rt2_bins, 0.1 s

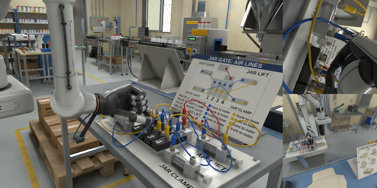R 496 -341 86, 69 -64 -32, 69 72 6, 0, tips 22 52 156, 26 78 159, 9 64 89, -15 62 79, -31 60 71. Base. Camera -2 -849 390, 63 72 -29, 76 -65 2

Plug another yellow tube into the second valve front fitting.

0 128 128 127 128 128 128 255 128 128 128 128 128 128 128 128 128 128 128 128 128 128 128 128 128 128
